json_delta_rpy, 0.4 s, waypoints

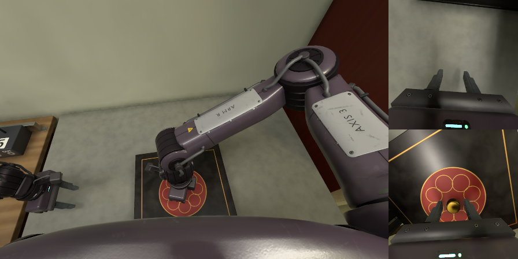R 286 36 875, 0 0 -100, 98 -21 0, 52. L 274 415 867, 3 -25 -97, -99 -13 0, 50. Base. Camera 124 2 1501, 55 -2 -84, -3 -100 0

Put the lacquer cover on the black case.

{"right": {"position": {"x": -0.1, "y": -0.2, "z": 1.5}, "rotation": {"roll": 0.0, "pitch": 0.1, "yaw": 0.0}, "grip": 0.47}, "left": {"position": {"x": 0.0, "y": -0.1, "z": 0.1}}}
